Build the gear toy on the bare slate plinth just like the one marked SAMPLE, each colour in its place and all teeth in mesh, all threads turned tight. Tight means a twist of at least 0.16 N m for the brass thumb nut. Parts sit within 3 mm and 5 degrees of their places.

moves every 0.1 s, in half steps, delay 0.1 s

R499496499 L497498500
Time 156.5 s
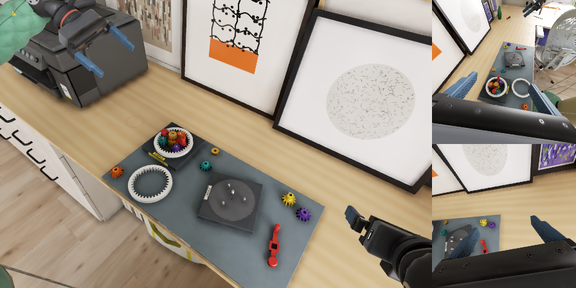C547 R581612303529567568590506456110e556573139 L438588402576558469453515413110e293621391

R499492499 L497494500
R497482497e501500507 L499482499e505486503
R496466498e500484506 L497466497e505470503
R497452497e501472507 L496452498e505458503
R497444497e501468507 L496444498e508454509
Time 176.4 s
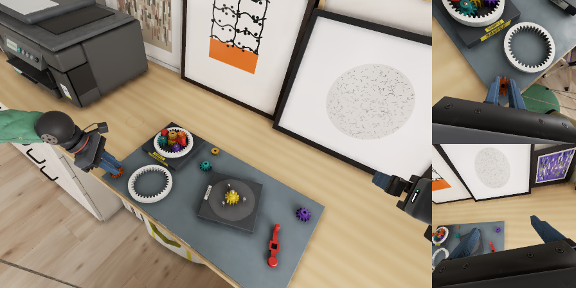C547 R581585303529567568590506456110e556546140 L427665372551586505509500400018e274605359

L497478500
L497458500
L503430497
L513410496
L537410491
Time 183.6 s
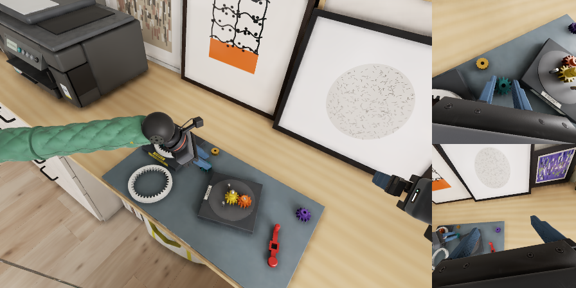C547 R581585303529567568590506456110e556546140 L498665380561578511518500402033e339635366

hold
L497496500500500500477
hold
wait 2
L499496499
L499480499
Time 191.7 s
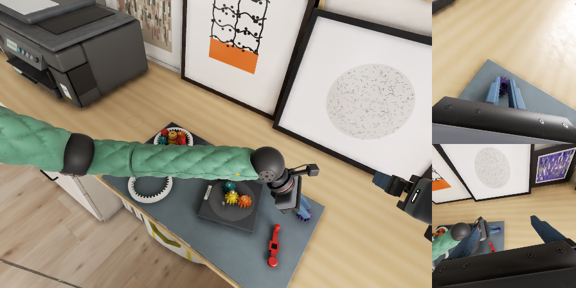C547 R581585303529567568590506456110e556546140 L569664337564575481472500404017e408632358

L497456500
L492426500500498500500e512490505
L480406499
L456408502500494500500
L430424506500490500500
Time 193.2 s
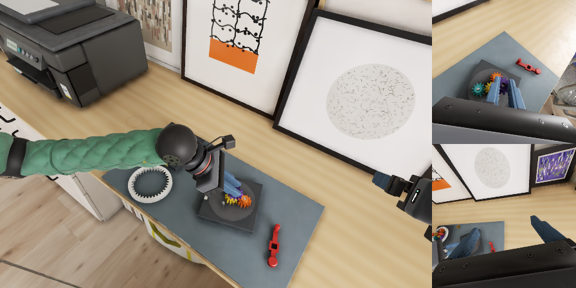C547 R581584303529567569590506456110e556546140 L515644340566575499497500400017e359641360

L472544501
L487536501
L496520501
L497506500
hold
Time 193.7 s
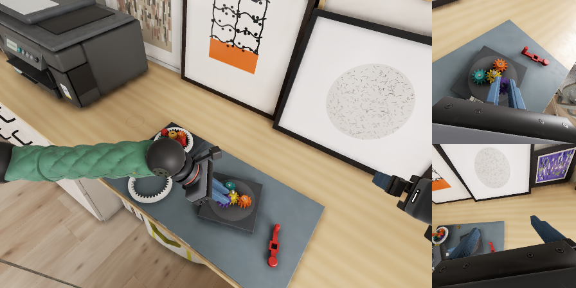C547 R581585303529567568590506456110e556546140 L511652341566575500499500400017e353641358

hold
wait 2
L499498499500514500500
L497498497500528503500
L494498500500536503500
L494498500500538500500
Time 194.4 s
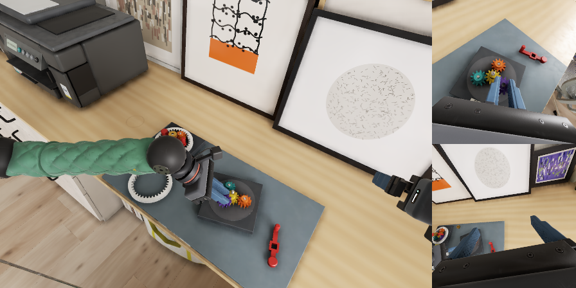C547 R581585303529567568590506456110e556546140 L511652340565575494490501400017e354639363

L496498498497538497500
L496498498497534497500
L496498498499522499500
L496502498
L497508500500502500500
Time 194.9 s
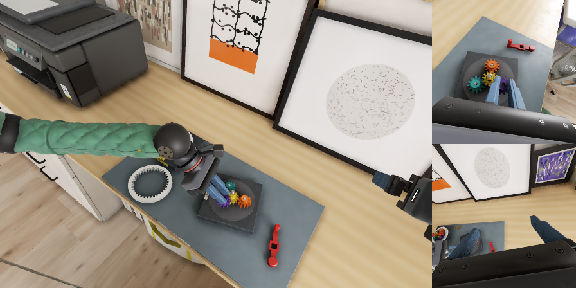C547 R581585303529567568590506456110e556546139 L511653340561575474461500408017e354631377

L497510500
L497512500
L497514500
L497514500
L497514500
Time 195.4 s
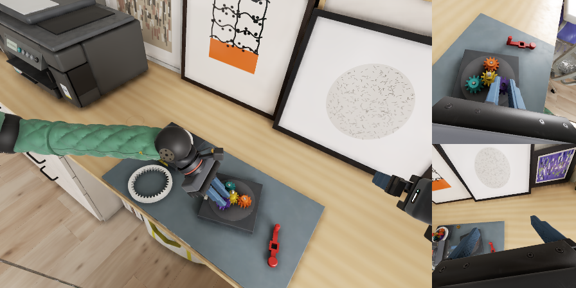C547 R581585303529567568590506456110e556546140 L511656340561575474461500408017e354632376

L497510500
L497508500
hold
L497500500
hold
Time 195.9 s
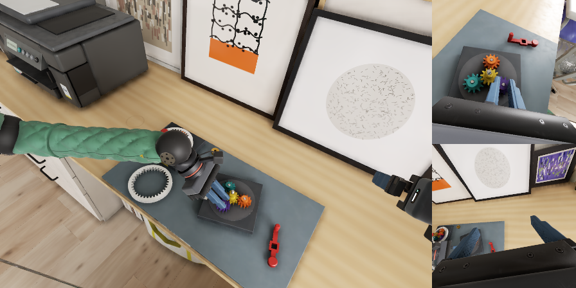C547 R581585303529567568590506456110e556546140 L511659340561575474461500408017e353632375

hold
L497498500500500500510
L497498500500500500506
hold
hold
L496490501
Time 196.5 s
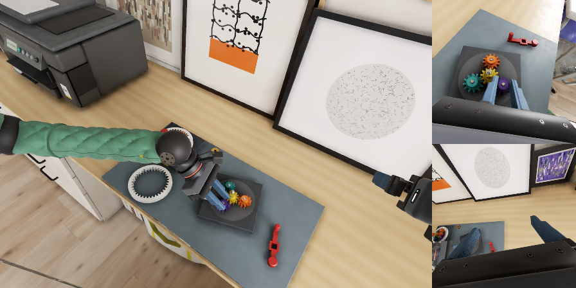C547 R581585303529567568590506456110e556546140 L511659340561575474461500408023e353632375

L488478505500498500500
L468472518501492504512
L440480535500484508500
L417490548501478510500
L409500552501476510500
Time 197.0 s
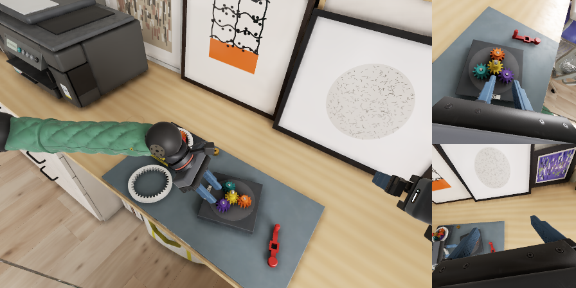C547 R581585303529567569590506456110e556546140 L502655345560577479469499405035e348630377

L406504554501474510500
L409506555501474510500
L409508555501474510500
L408506556501474507500
L406506554501474507500
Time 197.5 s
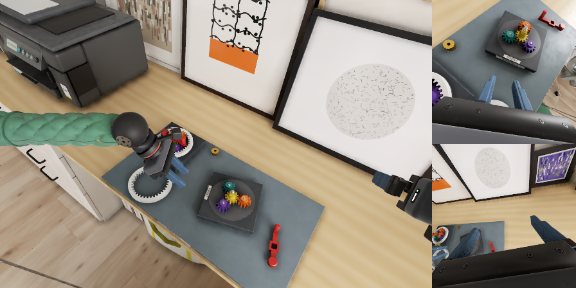C547 R581585303529567569590506456110e556546139 L476657361556583494494497400035e321624376

L406504554503474506500
L411504553503474506500
L412506552503474506500
L424510544503478503500
L446514532501484501500
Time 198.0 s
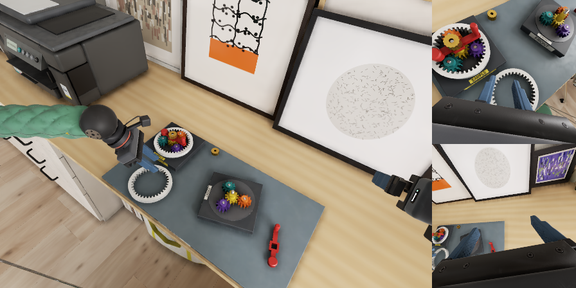C547 R581585303529567569590506456110e556546139 L454658374552585508516499401035e300615374

L469512517501490501500
L488506508
hold
hold
hold
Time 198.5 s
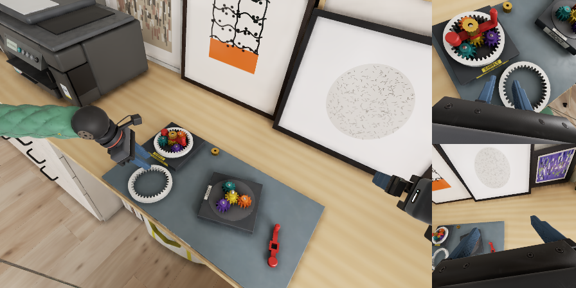C547 R581585303529567568590506456110e556546140 L451661376551585511521500402035e296614373

L503514500500500500494
L507530502
L507534502
L504530502
L501518501
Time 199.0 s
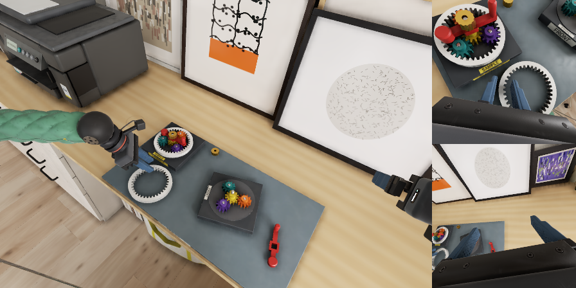C547 R581585303529567568590506456110e556546140 L452667377551586511521500402029e298617371

hold
hold
L497498500500500500479
hold
hold
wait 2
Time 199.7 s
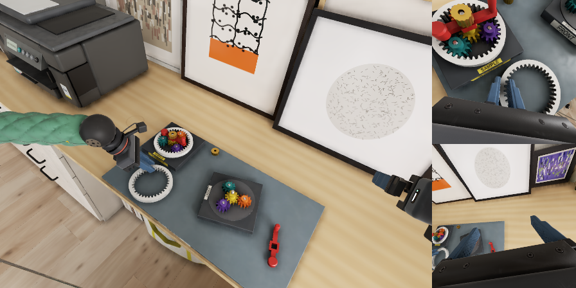C547 R581585303529567568590506456110e556546140 L453668377551586511521500402014e299617371

hold
L497494500
L497478500
L500458500
L510432496500504500500
L523416493500508500500
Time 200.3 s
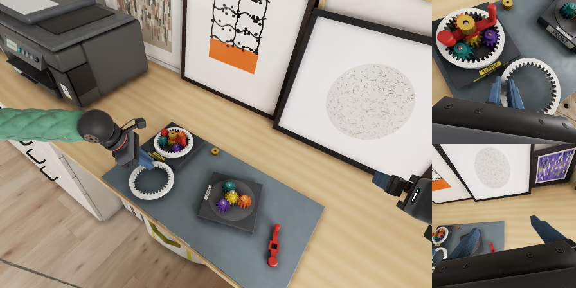C547 R581585303529567568590506456110e556546140 L453663377551586511520500402014e299616372

L549418486499516501500
L573438480500522503500
L595462477498528504500
L601484474498530504500
L604494472500532503500
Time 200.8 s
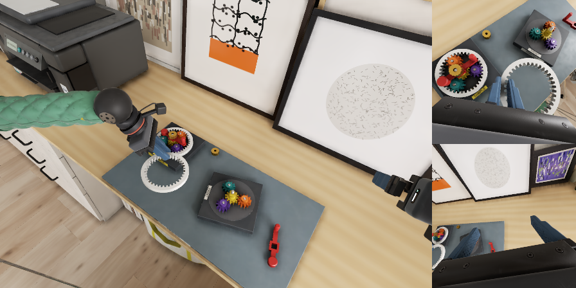C547 R581585303529567568590506456110e556546140 L471647372549587501502500400014e316619381

L601496471500532500500
L602496470499532499500
L601496471499532499500
L602496473499532499500
L602496473499530499500
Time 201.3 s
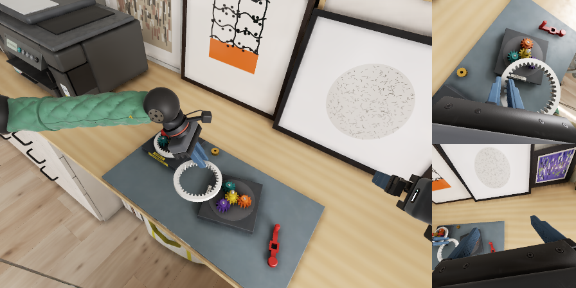C547 R581585303529567568590506456110e556546139 L501647364547587485470500405014e352623387

L596500475499528496500
L589504476499526496500
L573516480499524496500
L556524485499518496500
L532532490499510496500
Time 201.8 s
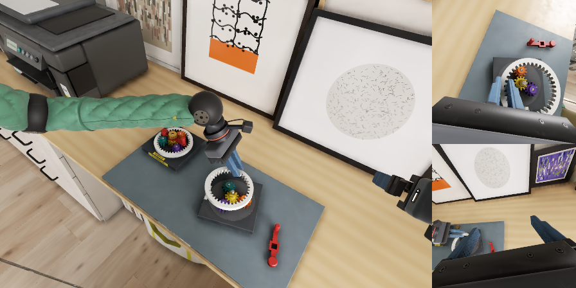C547 R581585303529567568590506456110e556546139 L523651359544586474450500414014e374622387

L513532496499504499500
L501520499
hold
hold
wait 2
L497502500504502507500
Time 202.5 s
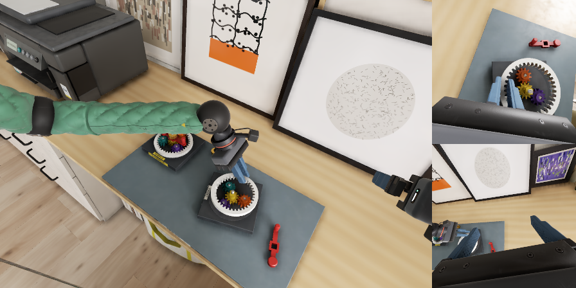C547 R581585303529567568590506456110e556545139 L526656358544585473448500415014e376623386

L494506500508504515500
L496510498505502512500
L497512500
L497512500
L497510500500500500500
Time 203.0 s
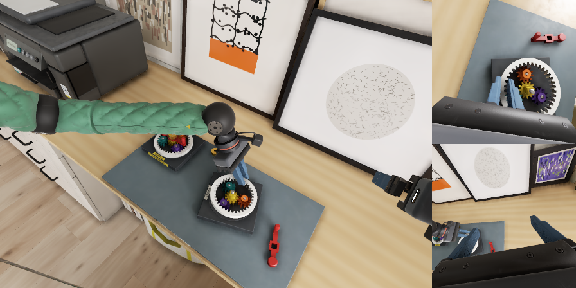C547 R581585303529567568590506456110e556546139 L525659358538589475447499415014e379622387

L497510500
L497510500
L497512500
L497514500
L496512498
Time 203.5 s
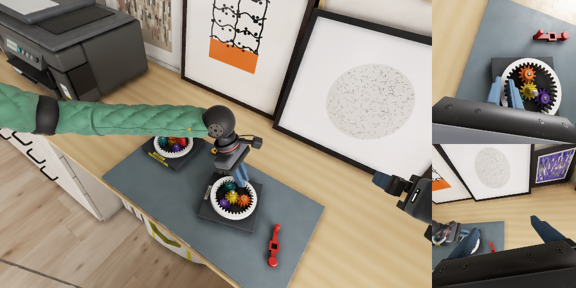C547 R581585303529567568590506456110e556546139 L525661358538589475447499415014e379623386

L496510498
hold
hold
hold
L496496498
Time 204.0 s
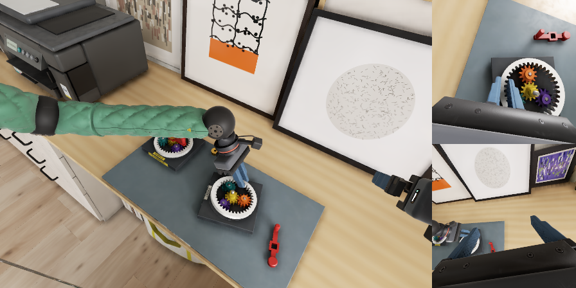C547 R581585303529567568590506456110e556546140 L526661358538589475447499415014e379623386

L496484498
L496472498e511498501
L496466501e511496501
L496476498
L497488500
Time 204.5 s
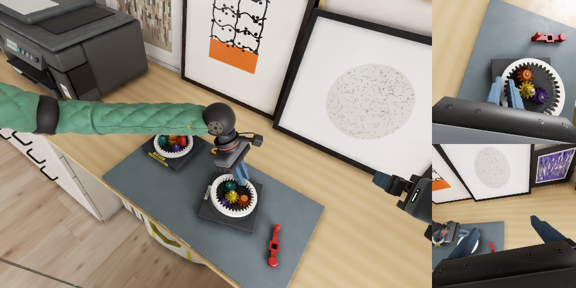C547 R581585303529567568590506456110e556545139 L525657358538589475447499415014e379622387

hold
hold
hold
hold
L490490507507490493500
L484486512512480486500
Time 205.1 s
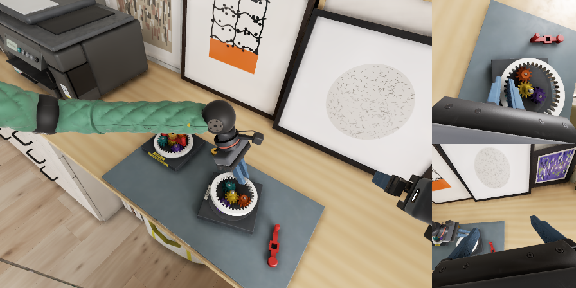C547 R581585303529567568590506456110e556545139 L525656359540589478449501414014e378622387

L484494509511484488500
L491506502
L499512499
L500512500
L499512501
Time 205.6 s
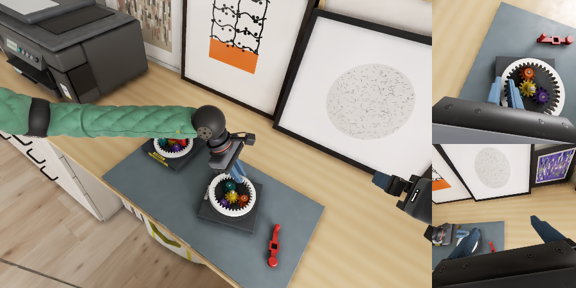C547 R581585303529567568590506456110e556546139 L523657360546588485456508411014e374624385

L497512500
L496510498
L496508498
hold
hold
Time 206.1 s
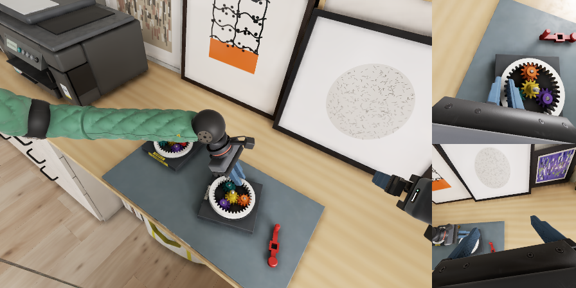C547 R581585303529567568590506456110e556545139 L523661360546588485456508411014e373625384

hold
L499500501499500496500
L497502500496500490500
L497502500495500488500
L497502500496500490500
L497500500496500493500
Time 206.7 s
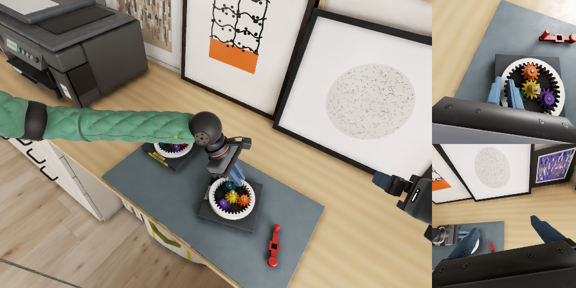C547 R581585303529567568590506456110e556546139 L523662360550585483456508411014e370626383

L497502500497500494500
hold
hold
hold
L497498500500500500510
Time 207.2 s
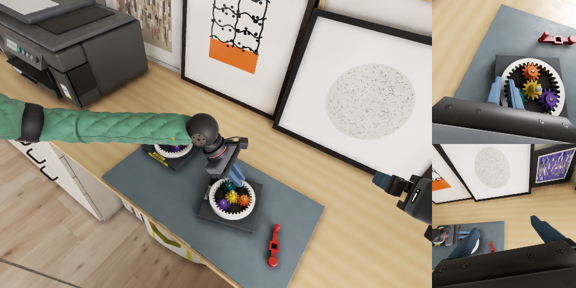C547 R581585303529567568590506456110e556546139 L523662360553583482456509410014e368627383

L497498500500500500506
hold
hold
hold
hold
L497478497500502500500
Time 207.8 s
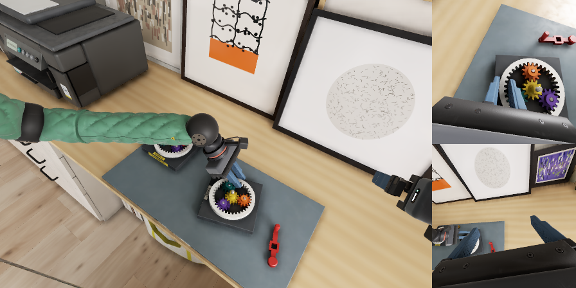C547 R581585303529567568590506456110e556546139 L523662360553583482456509410020e368627383

L499460493503504500525
L507438481511514503500
L515434460521528508500
L526444436533546513500
L533466417540562518500
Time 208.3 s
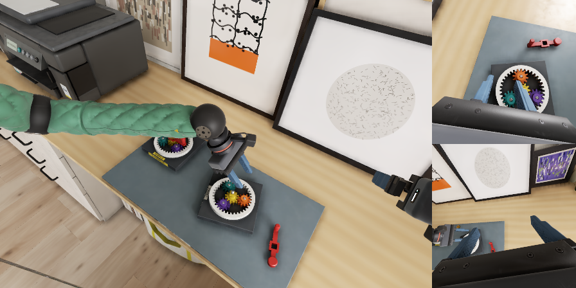C547 R581585303529567568590506456110e556546139 L527650352546588485439518423045e380620389

L536486411538568522500e637450512
L536494408537572523500e644448499
L535498410531572526500e644446489
L535498410528576526500e647440478
L533506414524572527500e636446466
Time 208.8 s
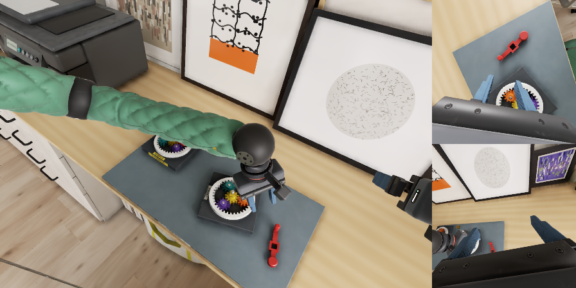C547 R581585303529567568590506456110e556546139 L536649331521597493405519476045e407609390

L528518421517564525500
L522532437510552520500
L515544457508536515500
L507546478504520507500
L499538490500508503500
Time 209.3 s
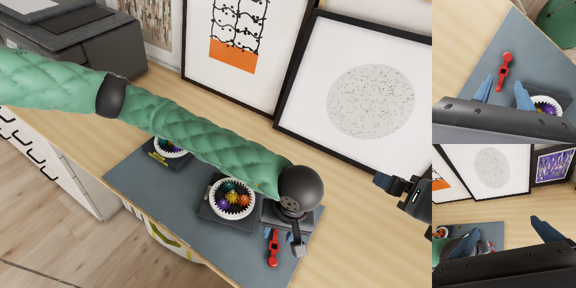C547 R581585303529567568590506456110e556546140 L543657314501600500403501524045e433600382

L496522498
L499506499500500500500
hold
L499496499
L497500500500500500494
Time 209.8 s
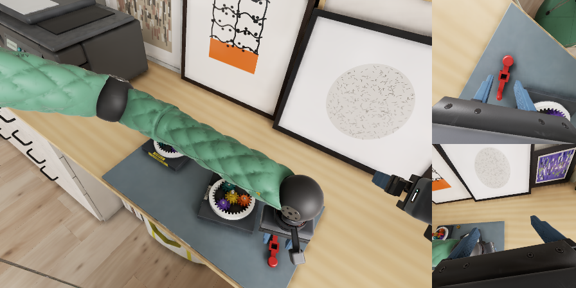C547 R581585303529567568590506456110e556546140 L543662314500600500403500526045e435600379

L499512501
L501526501
L500532500e503516479
L497528497
L497518497
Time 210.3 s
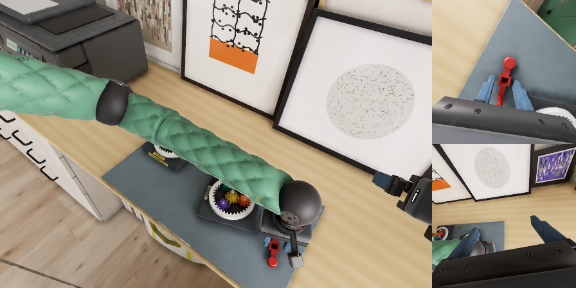C547 R581585303529567568590506456110e556546140 L543668314500600500403500526039e434603377

hold
hold
L497496500500500500477
hold
hold
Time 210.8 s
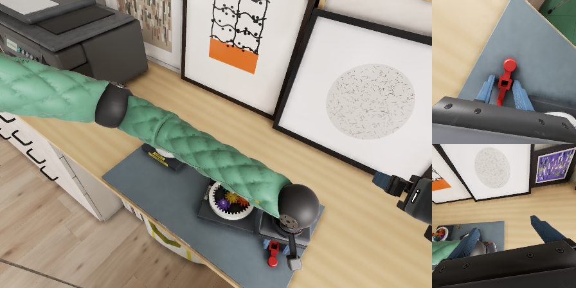C547 R581585303529567568590506456110e556546140 L543669313500600500403500526028e434603377

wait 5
L496496501
hold
hold
hold
L497476500499498499500
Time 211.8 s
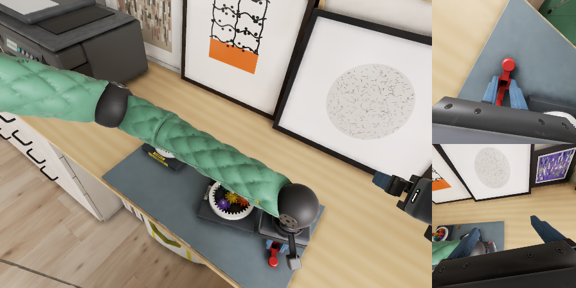C547 R581585303529567568590506456110e556546140 L543669314500600500403500526024e434603377

L496456504499492499500
L489440512500470500500
L481436520500444500500e487508504
L474442528500426500500e475524499
L471458531500418500500e469532493
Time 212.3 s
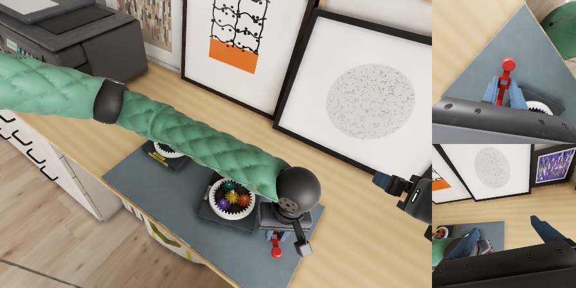C547 R581585303529567569590506456110e556546140 L540656317501600499400500490024e429604380

L471470531501414501500e470534487
L471476531501414501500e476518500
L471482531500414500500e478506512
L470484532500414500500e481496520
L470486532500412500500e479500516
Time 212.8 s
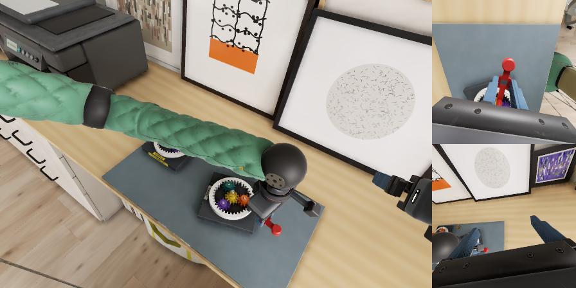C547 R581585303529567568590506456110e556546140 L534651325500600500430500428024e422609381

L471486534500412500500e479496519
L471490531500412500500e478500514
L473488533500412500500e481494517
L470488532500412500500e481496517
L471486534500412500500e482486527
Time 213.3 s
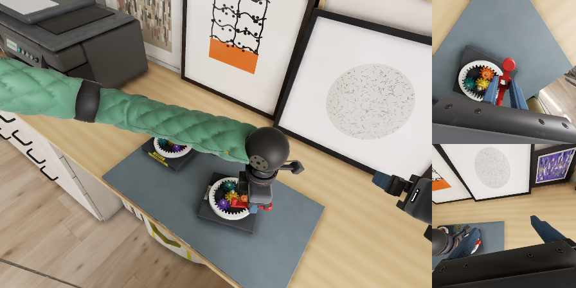C547 R581585303529567568590506456110e556546139 L526648334500600500511500401024e412608388

L470490532500414500500e478496517
L473492533500412500500e481490520
L470496532500412500500e475504509
L471496531500414500500e475502509
L472506528499420501500e477504507
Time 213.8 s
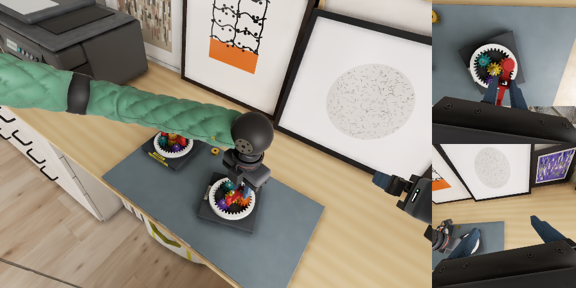C547 R581585303529567568590506456110e556545139 L519647343500600500578500438024e404608393

L479508524500434500500e482508500
L483520518500452500500
L488524511500472500500
L493516504500488500500
hold
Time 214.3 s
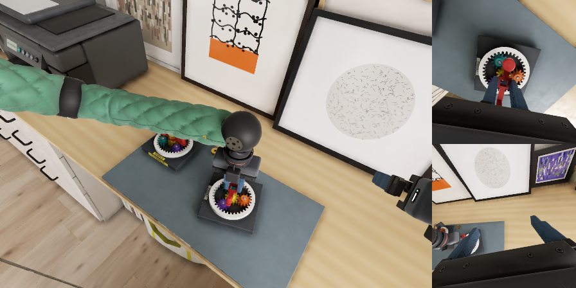C547 R581585303529567568590506456110e556545139 L516651347500600500596500471024e399611393

L499498499
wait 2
L497496500
L497500500503500495500
L496506498509500486500
L496512498511500482500
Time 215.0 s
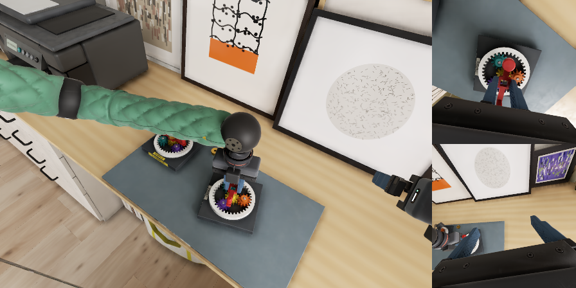C547 R581585303529567568590506456110e556546139 L516652347503600501596498471024e397612392

L496514498510500481500
L496510501506500486500
L496506501
L501502501
L504500502
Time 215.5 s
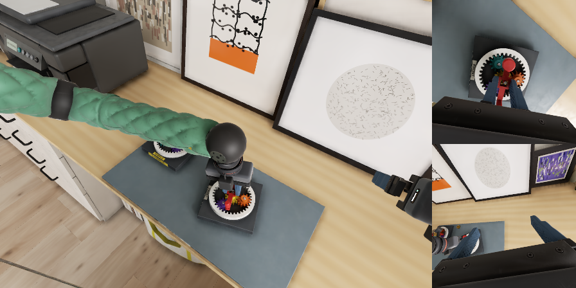C547 R581585303529567568590506456110e556546139 L516655347514599507595489471024e393613393

L503498503498500504500
L499500501494500511500
L497504500492500515500
L497508500491500516500
L494506500492500515500
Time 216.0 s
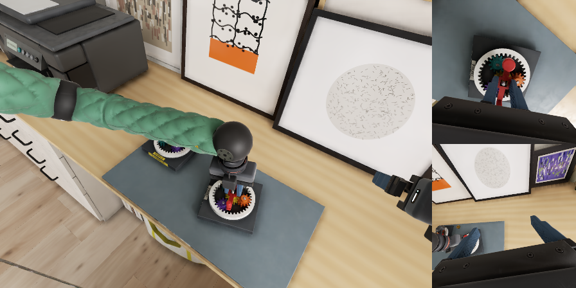C547 R581585303529567568590506456110e556546139 L516656347506600503596496471024e397613391

L496502498
hold
hold
hold
L497496500500500500510
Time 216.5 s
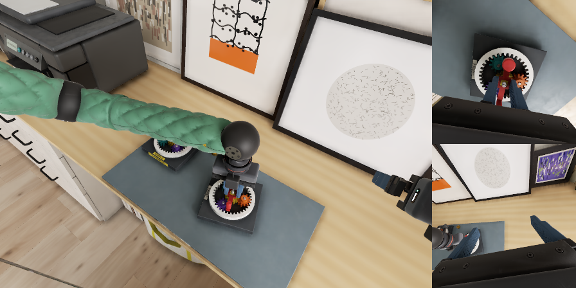C547 R581585303529567568590506456110e556545139 L516657347500600500596500471024e398613391

L499498501500500500505
hold
hold
hold
hold
L496486501
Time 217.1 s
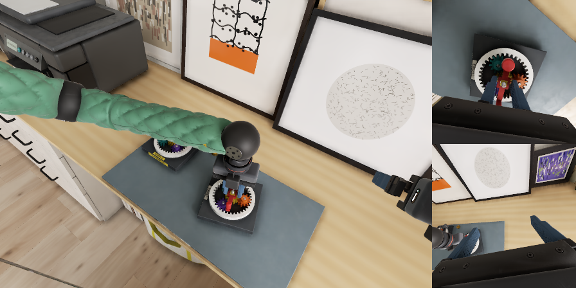C547 R581585303529567568590506456110e556546139 L516657347500600500596500471029e398613391

L496466504500498500500
L491450526500492500519
L483446559500482500500
L473456589499472499500
L467474604500468500500
